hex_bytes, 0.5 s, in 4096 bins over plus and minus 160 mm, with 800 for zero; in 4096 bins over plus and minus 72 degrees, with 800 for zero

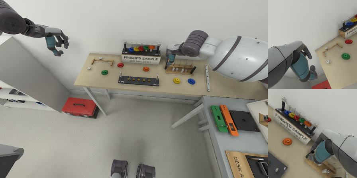R 233 477 522, 0 100 4, -7 -4 100, 1, tips 21 42 153, 24 73 155, 9 54 84. L -408 371 502, -1 100 1, -10 1 -100, 18, tips 24 -31 133, 26 -85 136, 9 -54 93. Base. Camera 576, 0 84 54, 100 0 0

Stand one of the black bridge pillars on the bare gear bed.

D5F74267C7F980085BFF18008008008008008008018107CD7FA8047FC800800800D9C800800800800800800800800800800800800
